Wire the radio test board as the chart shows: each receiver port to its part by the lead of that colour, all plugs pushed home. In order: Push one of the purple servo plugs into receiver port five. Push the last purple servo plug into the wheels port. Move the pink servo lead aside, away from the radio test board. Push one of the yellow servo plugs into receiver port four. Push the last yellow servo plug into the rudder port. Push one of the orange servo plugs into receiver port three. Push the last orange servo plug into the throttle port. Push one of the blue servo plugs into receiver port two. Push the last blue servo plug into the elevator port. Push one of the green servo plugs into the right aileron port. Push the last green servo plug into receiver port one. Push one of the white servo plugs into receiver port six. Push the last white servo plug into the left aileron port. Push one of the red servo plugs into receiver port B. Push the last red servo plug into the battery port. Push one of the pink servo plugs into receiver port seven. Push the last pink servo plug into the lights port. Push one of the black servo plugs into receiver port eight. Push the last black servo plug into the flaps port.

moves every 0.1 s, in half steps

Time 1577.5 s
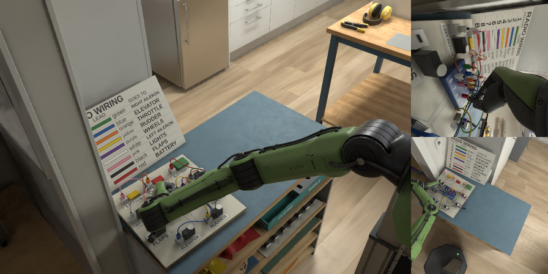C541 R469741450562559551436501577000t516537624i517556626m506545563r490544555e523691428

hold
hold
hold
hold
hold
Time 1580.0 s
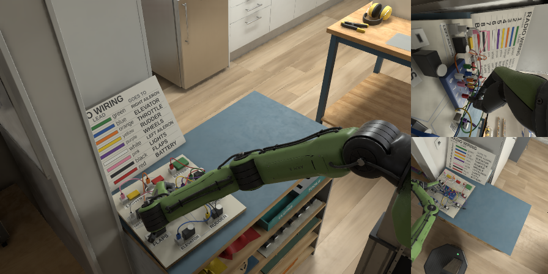C541 R469741450562559551436501577000t516537624i517556626m506545563r490544555e522691428

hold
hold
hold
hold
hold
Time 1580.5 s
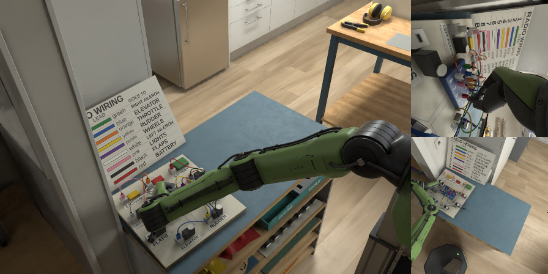C541 R469741450562559551436501577000t516537624i517556626m506545563r490544555e522691428

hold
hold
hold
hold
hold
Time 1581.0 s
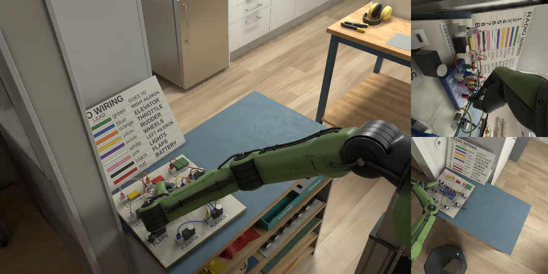C541 R469741450562559551436501577000t516537624i517556626m506545563r490544555e522691428

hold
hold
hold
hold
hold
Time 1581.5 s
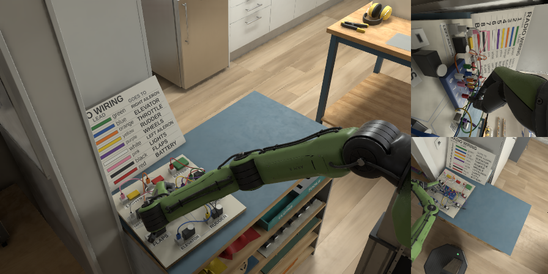C541 R469741450562559551436501577000t516537624i517556626m506545563r490544555e522691428

R500500500
R500508502501498506500
R499516504502498512500
R499522506503496514500
R498522509501496514500
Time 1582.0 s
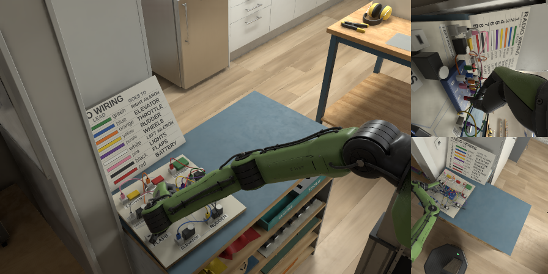C541 R469744451558563553435496576000t516537624i517556626m506545563r490544555e524692430

R494520511
R491514514499500504500
R488510512496500503500
R492506510t500510497
R495504505
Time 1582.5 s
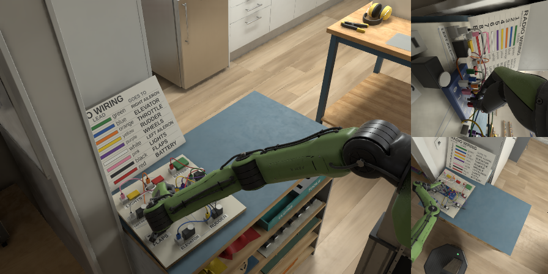C541 R467748454554566552435494576000t516537624i517556626m506545563r490544555e524692430

hold
R500500500
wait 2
R500502500
hold
R500504502
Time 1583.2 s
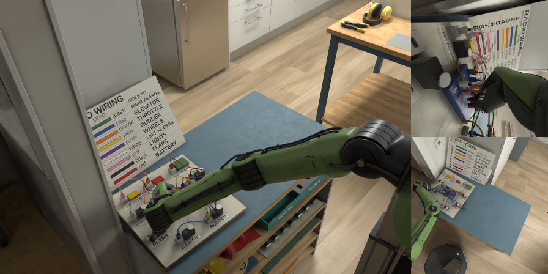C541 R466748454554566552435494576000t516538624i517556626m506545563r490544555e524692430

R500504502
R500506500
R500504500
R500504502500500500500
hold
